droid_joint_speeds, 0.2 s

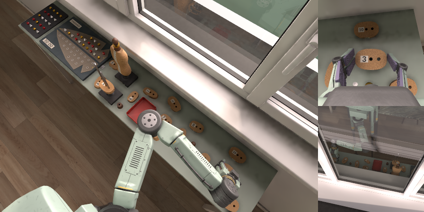R joints -35 91 89 130 -60 -92 -90, 673 -187 52, 53 -1 -85, -6 -100 -3, 85. Torso joints 610. Base. Camera 400 -32 1006, 27 29 -92, 70 -71 -2

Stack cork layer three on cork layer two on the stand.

[-0.01, 0.12, -0.18, 0.05, -0.21, -0.07, -0.01, 0.34, 0.009, 0.000, 0.000, 0.00]
